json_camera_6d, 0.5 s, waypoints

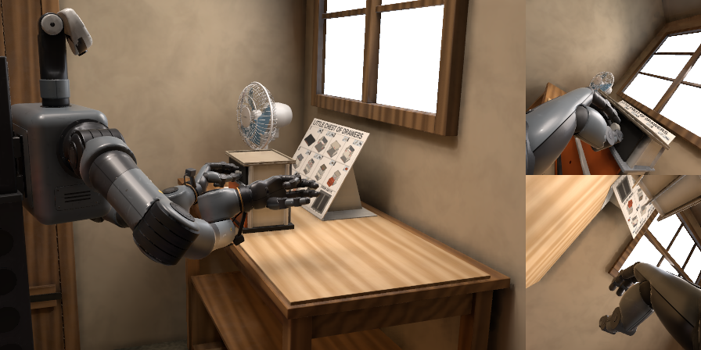R 107 48 1334, 91 -2 -42, 39 -33 86, 50, tips 17 14 124, 27 80 125, 6 80 125, -13 40 67. L -79 -5 1621, 95 -5 31, 29 51 -81, 10, tips 17 -33 124, 25 -59 124, 6 -59 125, -13 -40 62. Base. Camera 1262, 1 -98 -21
{"right": {"position": [0.107, 0.048, 1.334], "rotation": [0.160, 0.943, 0.293, 0.386, -0.333, 0.860], "gripper": 0.050, "thumb": [0.017, 0.014, 0.124], "index": [0.027, 0.080, 0.125], "middle": [0.006, 0.080, 0.125], "ring": [-0.013, 0.040, 0.067]}, "left": {"position": [-0.079, -0.005, 1.621], "rotation": [0.119, -0.861, -0.495, 0.291, 0.507, -0.811], "gripper": 0.010, "thumb": [0.017, -0.033, 0.124], "index": [0.025, -0.059, 0.124], "middle": [0.006, -0.059, 0.125], "ring": [-0.013, -0.040, 0.062]}, "base": [0.000, 0.000, 0.000]}

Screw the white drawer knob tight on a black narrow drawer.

{"right": {"position": [0.107, 0.048, 1.334], "rotation": [0.160, 0.943, 0.293, 0.386, -0.333, 0.861], "gripper": 0.050, "thumb": [0.017, 0.014, 0.124], "index": [0.027, 0.080, 0.125], "middle": [0.006, 0.080, 0.125], "ring": [-0.013, 0.040, 0.067]}, "left": {"position": [-0.079, -0.004, 1.621], "rotation": [0.284, -0.283, -0.916, 0.133, 0.958, -0.255], "gripper": 0.000, "thumb": [0.018, -0.047, 0.119], "index": [0.024, -0.053, 0.122], "middle": [0.006, -0.052, 0.122], "ring": [-0.013, -0.041, 0.058]}, "base": [0.000, 0.000, 0.000]}
